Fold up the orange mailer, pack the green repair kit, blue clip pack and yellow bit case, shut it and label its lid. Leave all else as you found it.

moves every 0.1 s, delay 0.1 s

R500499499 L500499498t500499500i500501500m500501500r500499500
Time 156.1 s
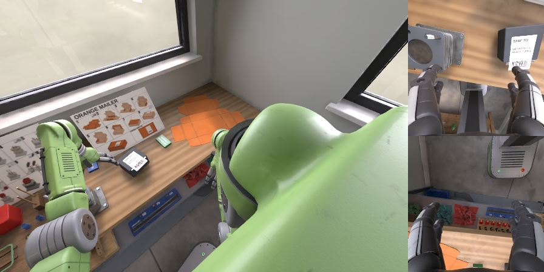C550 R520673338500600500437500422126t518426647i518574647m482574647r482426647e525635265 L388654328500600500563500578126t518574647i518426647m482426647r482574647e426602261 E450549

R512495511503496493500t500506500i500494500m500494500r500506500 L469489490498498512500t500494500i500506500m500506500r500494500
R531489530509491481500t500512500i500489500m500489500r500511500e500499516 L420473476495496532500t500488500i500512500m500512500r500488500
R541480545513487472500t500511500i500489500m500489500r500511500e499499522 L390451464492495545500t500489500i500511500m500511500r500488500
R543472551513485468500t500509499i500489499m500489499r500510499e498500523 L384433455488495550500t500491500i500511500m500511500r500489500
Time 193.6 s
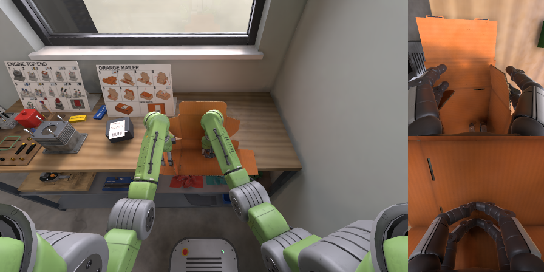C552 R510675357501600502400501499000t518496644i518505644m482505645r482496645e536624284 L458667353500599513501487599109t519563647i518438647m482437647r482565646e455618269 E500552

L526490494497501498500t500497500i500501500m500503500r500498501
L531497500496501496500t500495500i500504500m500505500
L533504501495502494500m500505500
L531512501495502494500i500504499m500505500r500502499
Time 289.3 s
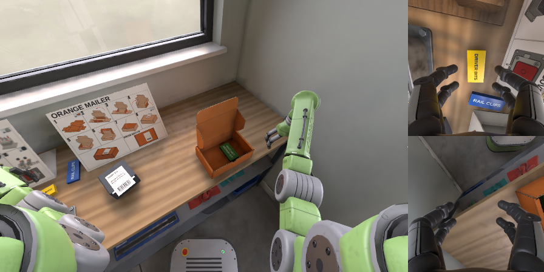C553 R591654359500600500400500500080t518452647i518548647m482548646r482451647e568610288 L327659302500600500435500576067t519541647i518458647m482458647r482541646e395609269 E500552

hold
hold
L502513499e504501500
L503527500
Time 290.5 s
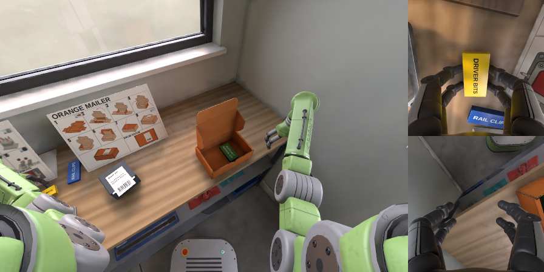C553 R591655359500600500400500500080t518452647i518548647m482548646r482451647e567610288 L327674302500600500435500576041t519528647i518470647m482470647r482528647e397614268 E500552

Lt500487495i500520493m500520493r500482494
Li500520494r500481494
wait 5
L502498499
hold
hold
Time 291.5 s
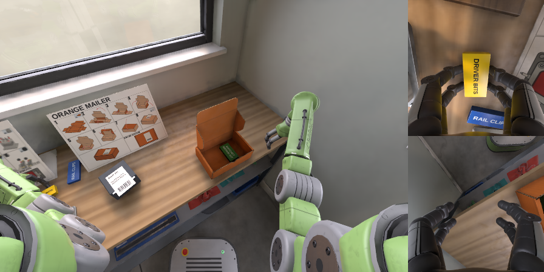C553 R591655359500600500400500500080t518452647i518548647m482548646r482451647e568610287 L328674302500600500435500576039t519527646i518472646m482472646r482528646e397614268 E500552

hold
L501475500
L505453501
L518453507503499502500
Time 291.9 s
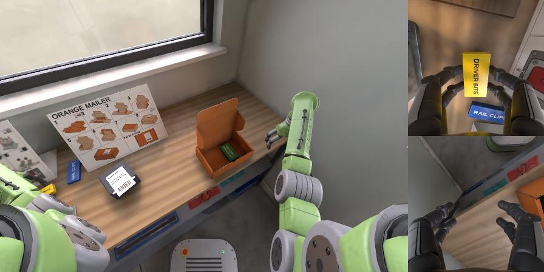C553 R591655359500600500400500500080t518452647i518548647m482548646r482451647e568610287 L328668302500600500435500576039t519527646i518472646m482472646r482528646e397614268 E500552

L533468514505498502500
L545479520506497503500
L550484523506497503500
L553487524507497503500
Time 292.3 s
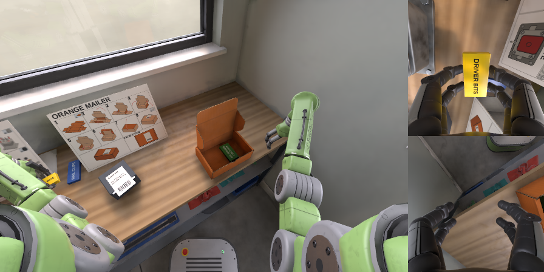C553 R591655359500600500400500500080t518452647i518548647m482548646r482451647e567610287 L345655311494599508432489573039t519527646i518472646m482472646r482528646e411617267 E500552

L553487525507497503500
L553488525507497503500
L553488524508497503500
L553488524508497503500
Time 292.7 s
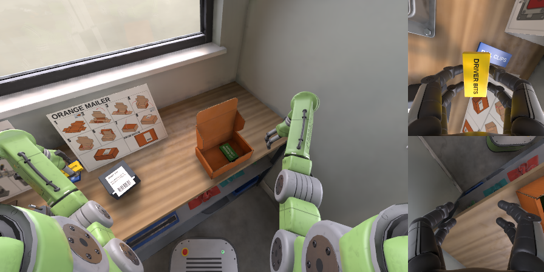C553 R591655359500600500400500500080t518452647i518548647m482548646r482451647e567610287 L366650322486597519430477568039t519527646i518472646m482472646r482528646e427622264 E500552

L553487524507497502500
L553488523507497502500
L554489521507497502500
L554490517506496501500
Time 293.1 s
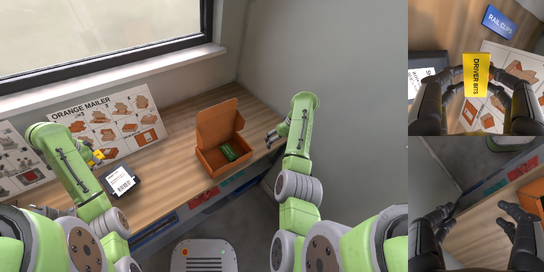C553 R591655359500600500400500500080t518452647i518548647m482548646r482451647e567610287 L388645333480594527428467562039t519527646i518472646m482472646r482528646e439624261 E500552

L554491513505495500500
L555492509505495499500
L555493505504495498500
L555495501503495496500
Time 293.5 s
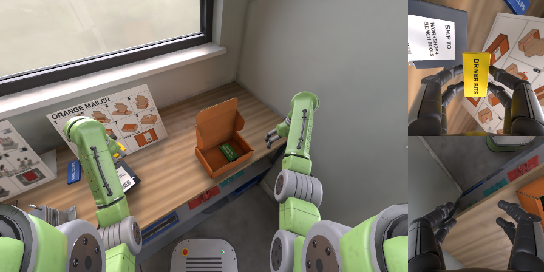C553 R591655359500600500400500500080t518452647i518548647m482548646r482451647e567610287 L409642337478592532425463554039t519527646i518472646m482472646r482528646e446625257 E500552

L556496497503494495500
L556498492502493494500
L557499489501493493500
L556499487500493492500
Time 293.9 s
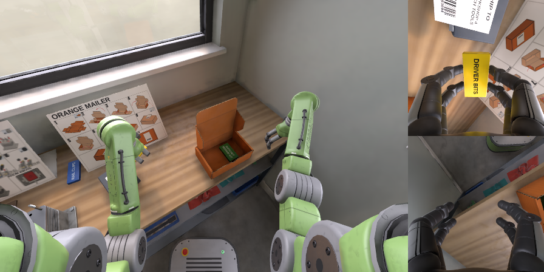C553 R591655359500600500400500500080t518452647i518548647m482548646r482451647e567610288 L436640336481592533417467544039t519527646i518472646m482472646r482528646e452622249 E500552

L557499486500493491500
L557500485500493491500
L557500485500493491500
L556500485500493492500
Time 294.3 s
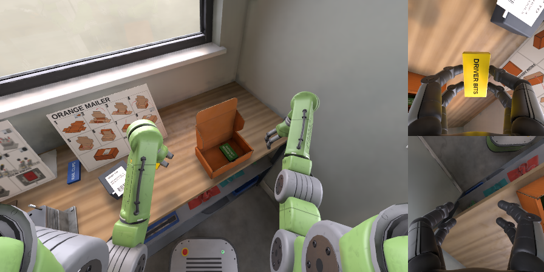C553 R591655359500600500400500500080t518452647i518548647m482548646r482451647e567610288 L457640331487594532410475536039t519527646i518472646m482472646r482528646e453620245 E500552

L557500485500493492500
L557500485500493491500
L557499486500493491500
L556500487500492492500
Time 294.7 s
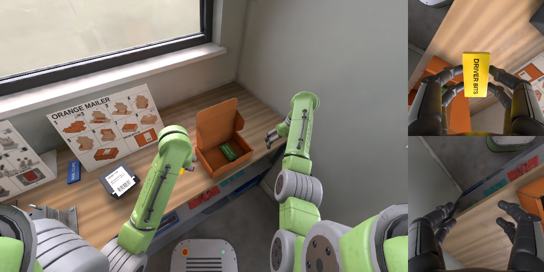C553 R591655359500600500400500500080t518452647i518548647m482548646r482451647e567610288 L482640325494594532404485525039t519527646i518472646m482472646r482528646e454616243 E500552

L554501489499491492500
L552501494499489492500
L548501500499487492500
L543503508498483493500
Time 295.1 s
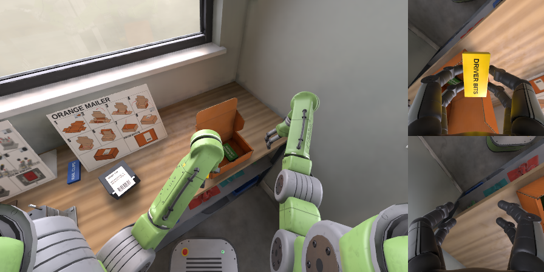C553 R591655359500600500400500500080t518452647i518548647m482548646r482451647e567610288 L507641323499595531400496508039t519527646i518472646m482472646r482528646e461611250 E500552

L537505517497479495500
L529507532496473496500
L520509544494470496500
L511514547493471497500
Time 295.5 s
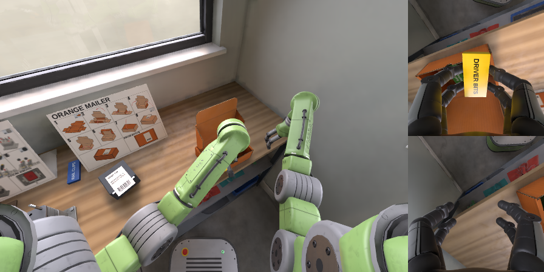C553 R591655359500600500400500500080t518452647i518548647m482548646r482451647e567610288 L519644333494597524403500476039t519527646i518472646m482472646r482528646e471607261 E500552

L503520543492476497500
L494530530492485495500
L489538517492494494500
L490545507492499494500
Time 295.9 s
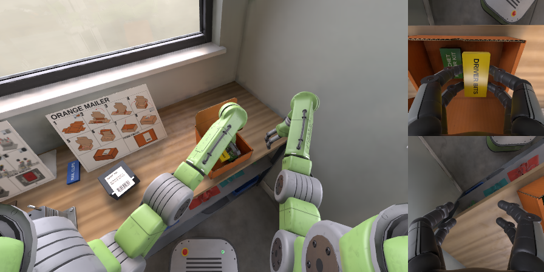C553 R590655358500600500400500500080t518452647i518548647m482548646r482451647e566610287 L519656348493599509414499449039t519527646i518472646m482472646r482528646e479602278 E500552

L494544502493500494500
L498534500496500496500
L499521500t500491498i500514496m500514497r500485496
L500509500t500497499i500505499m500505499r500495499
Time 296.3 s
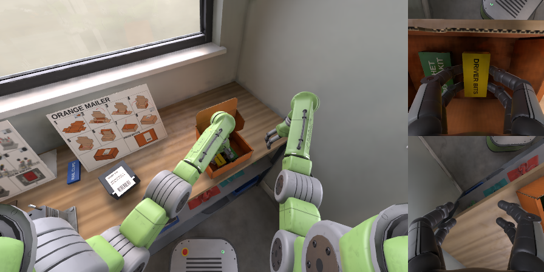C553 R591655359500600500400500500080t518452647i518548647m482548646r482451647e567610287 L518673349499600500414499449040t519527646i518472646m482472646r482528646e478607283 E500552

Lt500501500i500499500m500499500r500501500
Lt500501500i500499500m500499500r500501500
Lt500501500i500498500m500498500r500501500
Lt500502500i500498500m500498500r500502500
